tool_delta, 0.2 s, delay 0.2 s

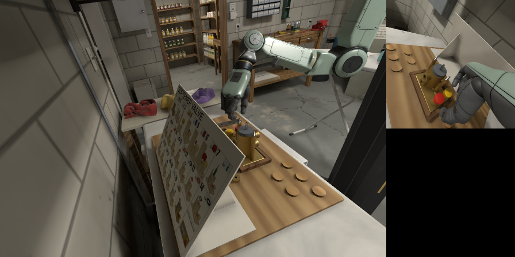R 125 341 575, -2 100 -1, -64 -2 -77, 38, tips 20 12 146, 22 87 131, 8 52 90, -13 48 79. Base. Camera 476, -7 55 83, 99 13 0

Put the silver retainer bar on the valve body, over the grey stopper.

R467468527501501468486t501512487i500497499m500500499r500500500 B500500500
